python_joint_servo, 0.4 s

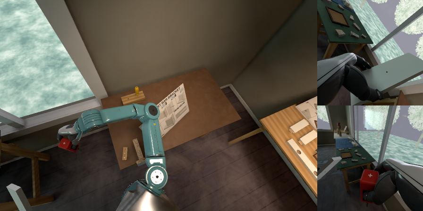R joints 102 57 -60 112 -88 72 -115, 490 -150 1200, -6 57 -82, 99 11 0, 35, tips 7 23 123, 18 72 126, 6 74 127. L joints 62 79 -66 126 -117 19 -60, 497 195 1041, 22 -96 -19, -86 -28 42, 69, tips 15 -7 125, 21 -90 125, 4 -91 125. Torso joints 285. Base. Camera 103 -211 1910, 17 -43 -89, -87 -49 7
right.servo_j([1.776, 0.987, -1.052, 1.959, -1.529, 1.254, -2.015])
right.gripper.move(0.035)
right.move_thumb(0.007, 0.023, 0.123)
right.move_index(0.018, 0.072, 0.126)
right.move_middle(0.006, 0.074, 0.127)
left.servo_j([1.075, 1.380, -1.147, 2.193, -2.037, 0.330, -1.051])
left.gripper.move(0.069)
left.move_thumb(0.015, -0.007, 0.125)
left.move_index(0.021, -0.090, 0.125)
left.move_middle(0.004, -0.091, 0.125)
torso.move(0.285)
base.move(0.000, 0.000, 0.000)

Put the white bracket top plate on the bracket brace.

right.servo_j([1.744, 1.167, -1.069, 2.083, -1.690, 1.258, -1.789])
right.gripper.move(0.020)
right.move_thumb(0.017, 0.065, 0.103)
right.move_index(0.019, 0.043, 0.116)
right.move_middle(0.006, 0.058, 0.122)
left.servo_j([0.998, 1.182, -1.179, 2.220, -2.137, 0.209, -0.896])
left.gripper.move(0.054)
left.move_thumb(0.018, -0.053, 0.113)
left.move_index(0.020, -0.057, 0.121)
left.move_middle(0.004, -0.073, 0.123)
